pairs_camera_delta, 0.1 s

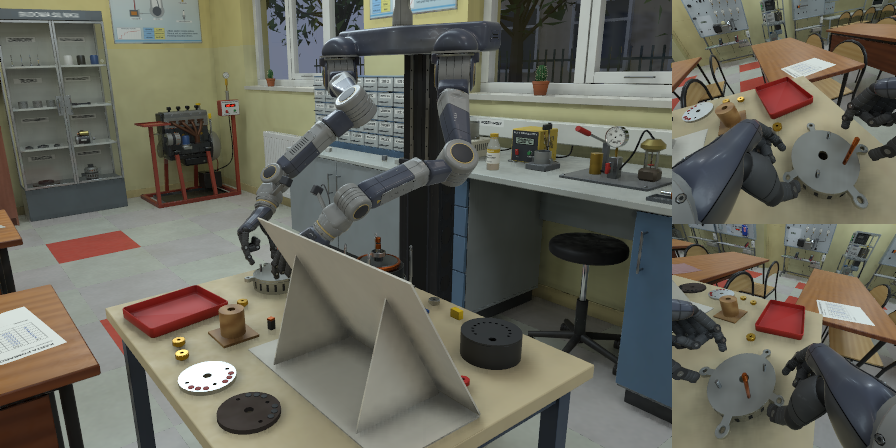R -192 87 1450, 29 95 -12, -82 18 -55, 31, tips 15 15 125, 15 79 125, 6 44 74, -10 40 66, -21 39 60. L -114 115 1341, -25 75 62, 82 -18 55, 31, tips 15 -15 124, 15 -79 125, 6 -44 74, -10 -40 66, -21 -39 60. Base. Camera 1360, -3 -96 -28

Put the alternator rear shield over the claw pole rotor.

R: position x=+3 y=+22 z=+4 rotation rx=+0.0 ry=-0.2 rz=+0.2 grip=-1 thumb thumb_x=+0 thumb_y=+0 thumb_z=+0 middle middle_x=+0 middle_y=+0 middle_z=+0 ring ring_x=+0 ring_y=+0 ring_z=+0 little little_x=+1 little_y=-1 little_z=-1 | L: position x=+0 y=+22 z=+9 rotation rx=+0.0 ry=-0.3 rz=-0.2 thumb thumb_x=+1 thumb_y=+0 thumb_z=+0 index index_x=+0 index_y=+0 index_z=+0 middle middle_x=+0 middle_y=+0 middle_z=+0 ring ring_x=+0 ring_y=+0 ring_z=-1 little little_x=+0 little_y=+0 little_z=+0 | base forward=+0 left=+0 turn_left=+0.0
